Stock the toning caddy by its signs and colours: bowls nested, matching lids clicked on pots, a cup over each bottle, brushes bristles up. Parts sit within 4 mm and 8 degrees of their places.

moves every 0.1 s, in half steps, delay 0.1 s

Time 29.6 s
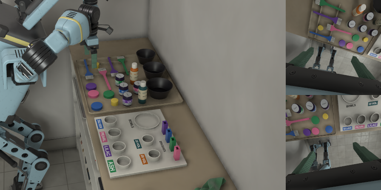C536 R459730625500600499536499407110e422688559 L452727697500600500537500407110e407693756

hold
R500496500 L500496500e504504501
R498484499e501490498 L498484499e513508502
R498470499e502478497 L498470499e517504499
R500458500501500498500e499466497 L498458499501500498500e514492497
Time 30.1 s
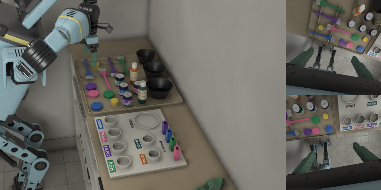C536 R458727625500600499536500407110e422687559 L452724697500600500537500407110e408694756

R497448501e497456501 L498448499e510484492
R497446501e494452501 L498444499e507476490
R498448499e494452501 L498448499e504472491
R500454500e493452500 L500454500501500498500e500470493
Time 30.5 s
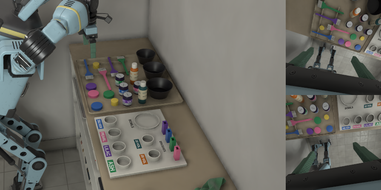C536 R458716625500600500536500407110e421678559 L451712697501600500537500407110e410690754

R500458500501500498500e493452500 L500456500e497468493
R498456499e491450499 L497454501e497466491
R498454499e490448501 L498456499e494466491
R500456500e491448503 L498458499e492464490
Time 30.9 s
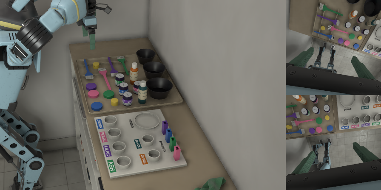C536 R458705625501600500536500407110e420667559 L451702697501600500537500407110e410683752

R500462500e491450503 L500460500e488464492
R500462500e489448502 L500460500e485460490
R500460500e488446504 L502462501e482460488
R502466501e490446508 L502470501e482464488
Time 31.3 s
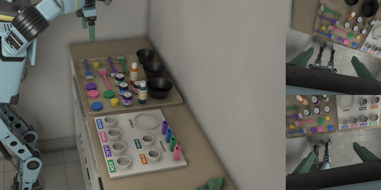C536 R458696625501600500536500407110e418656560 L451693697501600500537500407110e407675750

R505482503499500502500e493454510 L506486502499500502500e482472488
R508498503498500503500e501474510 L508500503498500503500
R506508502 L508508503
hold
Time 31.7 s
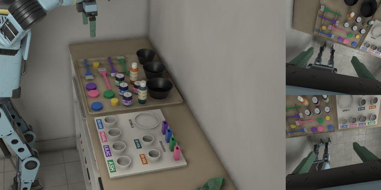C536 R459694625499600499536499407110e417646562 L452692698499600499537500407110e404670747

hold
R497492498
hold
B500499500
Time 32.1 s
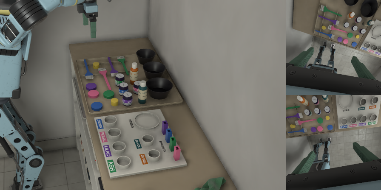C536 R459694625499600499536499407110e417647562 L452691697500600500537500407110e404669747

L500498500 B501497499
B501494498
B501491497
B502488496
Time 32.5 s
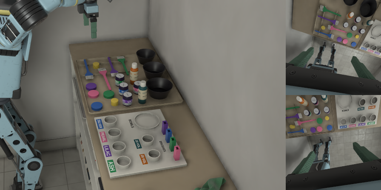C536 R459694624499600499536499407110e417647560 L453691696500600499537499407110e405669746

B502486495
B503483494
B503481493
B504478492
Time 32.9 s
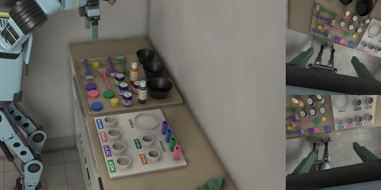C536 R462694616500600499535499406110e418647554 L457691688500600499535499406110e409669740

B504476491
B504474490
B504472490
B505469490
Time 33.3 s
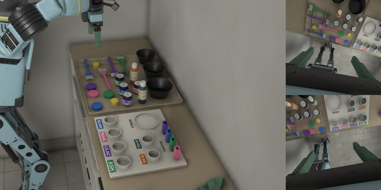C536 R466694603499600499532499405110e421647543 L463691676500600499532500405110e416669730

B505467489
B505467488
B506465487
B506464487
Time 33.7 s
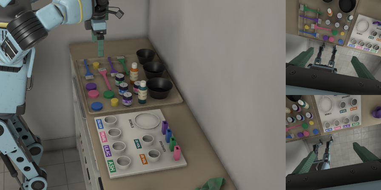C536 R471694586499600499529499404110e423647529 L470691659500600500529500404110e425669715

B506462486
B506461486
B506461486
B506461486
